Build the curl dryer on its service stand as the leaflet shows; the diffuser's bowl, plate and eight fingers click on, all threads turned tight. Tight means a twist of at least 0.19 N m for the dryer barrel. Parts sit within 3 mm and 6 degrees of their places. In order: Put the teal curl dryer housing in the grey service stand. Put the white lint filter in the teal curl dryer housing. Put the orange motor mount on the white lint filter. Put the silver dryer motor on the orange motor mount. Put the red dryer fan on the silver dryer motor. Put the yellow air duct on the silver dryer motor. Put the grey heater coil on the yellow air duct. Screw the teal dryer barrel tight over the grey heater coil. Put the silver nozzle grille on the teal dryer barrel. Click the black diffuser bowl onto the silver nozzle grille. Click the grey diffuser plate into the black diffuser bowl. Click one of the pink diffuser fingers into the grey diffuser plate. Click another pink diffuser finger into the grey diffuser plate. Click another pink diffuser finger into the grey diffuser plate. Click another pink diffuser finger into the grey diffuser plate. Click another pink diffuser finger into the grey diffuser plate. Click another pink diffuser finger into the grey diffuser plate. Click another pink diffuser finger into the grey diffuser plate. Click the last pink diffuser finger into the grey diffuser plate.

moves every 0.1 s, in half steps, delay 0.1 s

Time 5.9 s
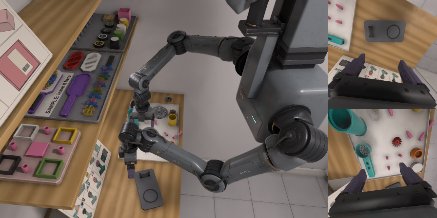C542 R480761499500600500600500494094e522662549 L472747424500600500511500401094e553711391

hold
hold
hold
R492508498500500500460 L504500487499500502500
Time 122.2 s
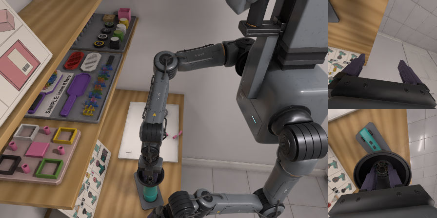C542 R493755416500600500599500484033e505650479 L493746349454588489513494401094e602728375

R500490500
hold
R499496502
hold
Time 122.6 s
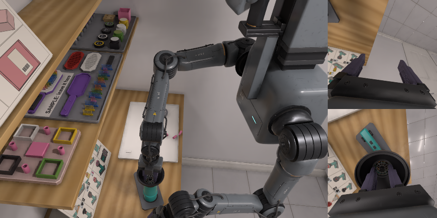C542 R493754416500600500599500484033e505650479 L493746349453588488513494401094e602728375

hold
hold
R500488500500500500497
R500474500
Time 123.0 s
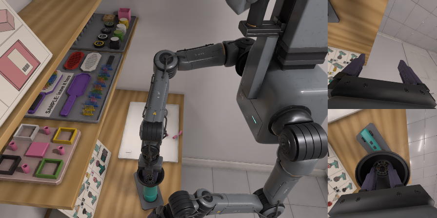C542 R493754416500600500599500484033e505649480 L493746349453588488513494401094e602728375

R500456500
R501440503
R501430521
R503434544e493450555
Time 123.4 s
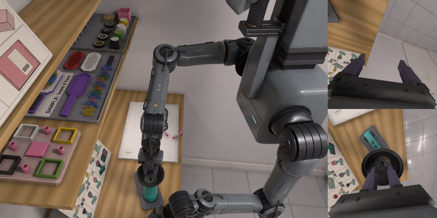C542 R493742417500600500599500484030e504644482 L493746349453588488513494401094e602728375

R504466576
R506502599
R507526606
R507536606e505510597
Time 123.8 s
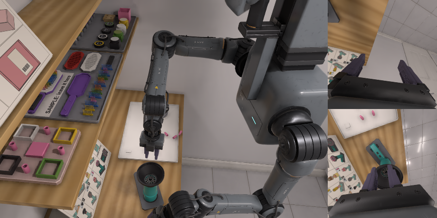C542 R494737435500600500599500484030e503638498 L493746349453588489513494401094e602729375

R507538606e512508593
R507538606e518512589
R508540605e522512589
R506538604
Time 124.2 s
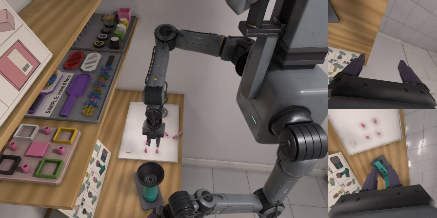C542 R495746459500600500599500484030e506640519 L493746349454588489513494401094e602728375

R505536606
R507538606
R507538606
R506538604e553524582
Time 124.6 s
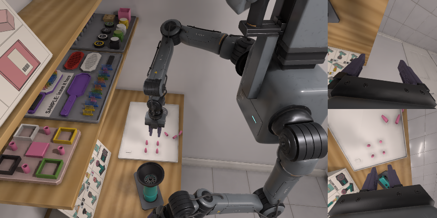C542 R497754482500600500599500484030e513643538 L493746349453588489513494401094e602728375

R507538606e557524578
R507538606e559520570
R506536604500498500500e563524565
R506536604
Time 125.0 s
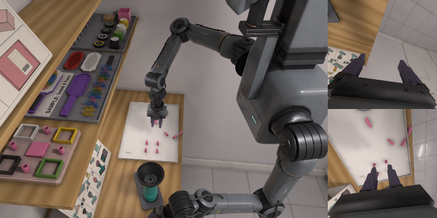C542 R498762505500600500599500484030e525648555 L493746349453588489513494401094e602728375

R507538606
R505538606
R506540604e552518535
R506540604e547514530
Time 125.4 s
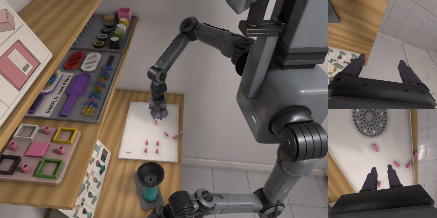C542 R500771529500600500599500485030e538652566 L493746349453588489513494401094e602728375

R507540606e537510521
R505538601e527508513
R505538592e518512509
R505536579e519518507
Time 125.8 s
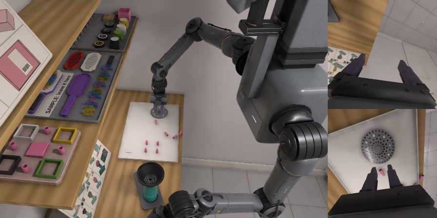C542 R501780552500600500599500485030e546654571 L493746349453588489513494401094e602727375

R504524555e512514504
R503514535e500506500
R499506515
hold
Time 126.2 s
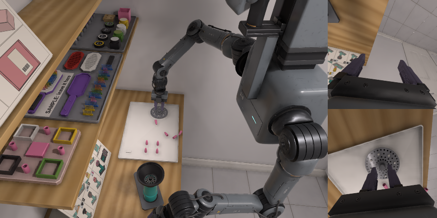C542 R502785563500600500599500485030e548657572 L493746349454588488513494401094e602728375

hold
hold
hold
R501512498
R502526496
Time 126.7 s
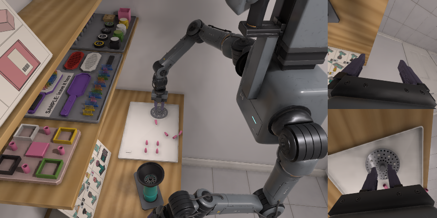C542 R502785563500600500599500485030e548657572 L493746349453588488513494401094e602728375

R502530496
R498526499
R500516500
hold
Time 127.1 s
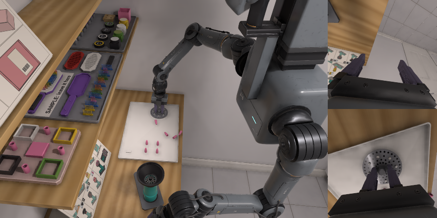C542 R502791562500600500599500485030e546661570 L493746349454588488513494401094e602728375

R500500500
hold
hold
hold
R500500500500500500470
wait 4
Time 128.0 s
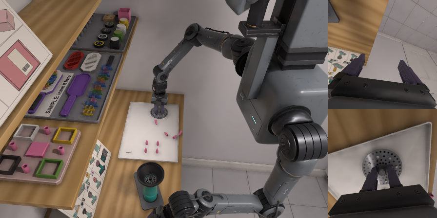C542 R502791562500600500599500485030e545661570 L493746349453588488513494401094e602728375

hold
hold
hold
R500492500
R500480500
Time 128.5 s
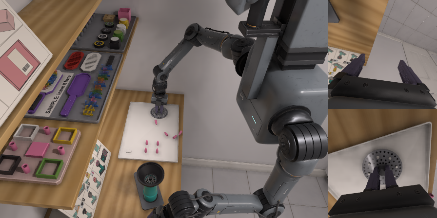C542 R502791562500600500599500485018e545661570 L493746349453588488513494401094e602728375

R500462491
R497440474
R496434449500496500500
R495442421500494500500
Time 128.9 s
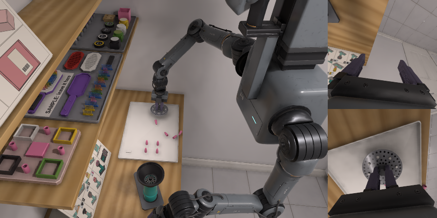C542 R502781558500600500599500485018e549657573 L493746349453588489513494401094e602728375

R494450401500492500500
R492454395500492500500e470488485
R494458396501492498500
R492458395498492499500
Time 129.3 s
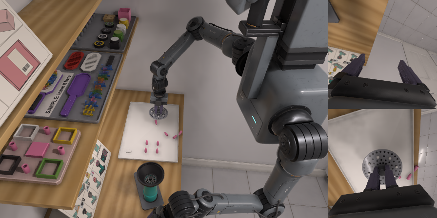C542 R500770537499600500600501491018e547653572 L493746349453588488513494401094e602728375

R495458394498492499500
R494458396500494500500
R492458395500494500500e440494454
R493458394501492498500e437490451
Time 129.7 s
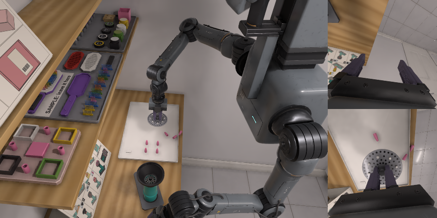C542 R499760513499600500600501496018e537653566 L493746349454588488513494401094e602728375

R494456396501492498500e438490445
R495456394500492500500e438490436
R494458396500492500500e442492433
R492458395498492499500e445488428
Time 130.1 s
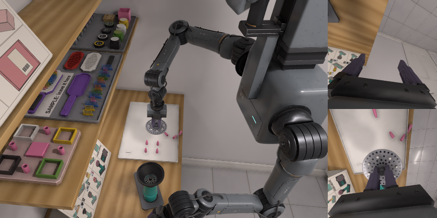C542 R498751490499600501600501503018e524650553 L493746349454588488513494401094e602728375

R492458395498492499500e444478416
R493456394500492500500e445462408
R495456394500492500500e453458407
R494458396500494500500e462450402
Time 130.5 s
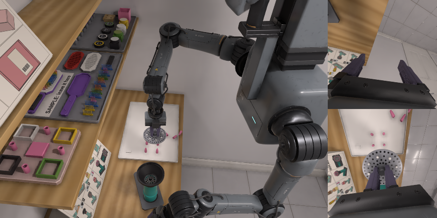C542 R496741467499600500600501509018e511645535 L493746349454588488513494401094e602729375

R495466394498494499500e470456400
R494472392498492499500e478460393
R493484389500492500500e484476389
R491500388500494500500e491500388
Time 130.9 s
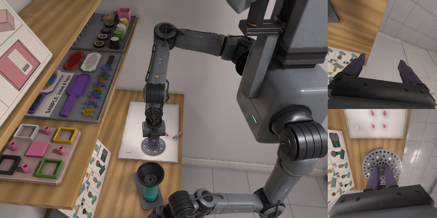C542 R495734443500600500599500514018e504635512 L493746349454588488513494401094e602727375

R495514394500494500500
R495524408
R496526428499498502500
R496518453499498502500
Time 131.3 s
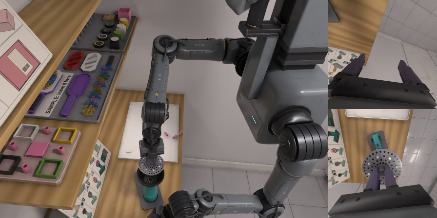C542 R493738421500600501598500518018e503638489 L493746349454588488513494401094e602728375

R498510477
R500504491
hold
hold
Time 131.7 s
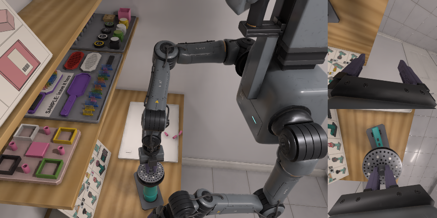C542 R493740416499600500598500518018e504640482 L493746349454588488513494401094e602728375

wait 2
R498508499
R498516499501500498500
R498520499
R498520499
